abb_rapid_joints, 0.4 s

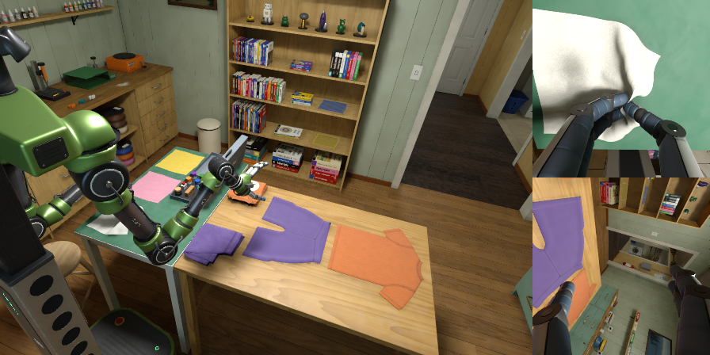R joints 18 12 123 -13 -100 -20, 624 -416 1120, 91 -27 -31, 38 25 89, 126, tips 0 -75 146, 12 74 147, -12 74 147. L joints 4 -18 121 42 -96 102, 360 160 852, 2 -3 -100, 15 -99 3, 0, tips 0 11 144, 12 0 145, -12 -1 146. Torso joints 658. Base. Camera -300 -907 1895, 72 37 -58, 50 -87 6
T_ROB_R: MoveAbsJ [17.8,11.7,122.9,-12.5,-100.4,-19.6], vmax, fine, tool0;
T_ROB_R: g_MoveTo 126.1;
T_ROB_R: Set_thumb [0.0,-74.8,145.6];
T_ROB_R: Set_index [11.5,73.6,146.7];
T_ROB_R: Set_middle [-11.5,73.6,146.7];
T_ROB_L: MoveAbsJ [3.7,-17.7,120.9,42.0,-96.0,101.8], vmax, fine, tool0;
T_ROB_L: g_MoveTo 0.0;
T_ROB_L: Set_thumb [0.0,11.1,144.0];
T_ROB_L: Set_index [11.5,0.0,144.8];
T_ROB_L: Set_middle [-11.5,-0.7,145.8];
Set_torso [658.1];
Set_base [0.0,0.0,0.0];

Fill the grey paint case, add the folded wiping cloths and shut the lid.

T_ROB_L: MoveAbsJ [14.8,-18.1,122.5,48.6,-103.0,94.8], vmax, fine, tool0;
T_ROB_L: Set_thumb [0.0,-7.4,135.0];
T_ROB_L: Set_index [11.5,11.9,137.8];
T_ROB_L: Set_middle [-11.5,14.3,137.4];
